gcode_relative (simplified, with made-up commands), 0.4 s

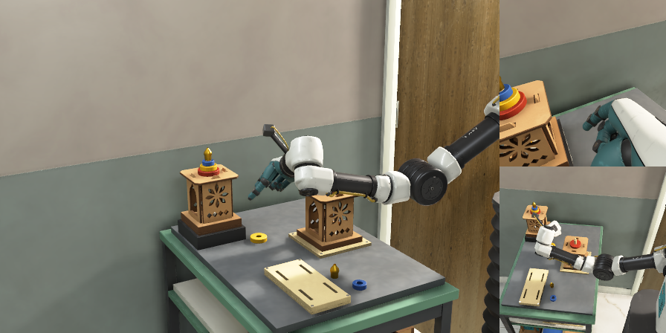R 652 -426 170, 57 -37 -74, -54 -84 1, 48, tips 15 3 124, 15 90 125, 6 43 74, -10 41 66, -21 39 59. Base. Camera 1238 1063 748, -34 -89 -31, -93 37 -2

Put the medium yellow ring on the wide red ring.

G91 G1 X-11.1 Y-6.9 Z-79.8 A-0.2 B-0.2 C-4.7 S48.3
